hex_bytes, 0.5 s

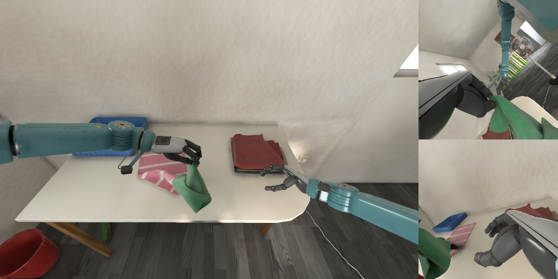R 215 511 338, -90 43 0, 0 0 100, 50, tips 15 14 124, 21 79 125, 4 79 125. L -50 389 327, 57 82 9, -82 56 8, 1, tips 17 -41 123, 21 -57 126, 3 -57 125. Base. Head 0 42. Camera 711, 0 67 74, 100 0 0

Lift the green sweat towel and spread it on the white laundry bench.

8008008008008008007A4800800800800800800800800800800800800800800800FFF8008008008008008008008008003EE3AC807800800
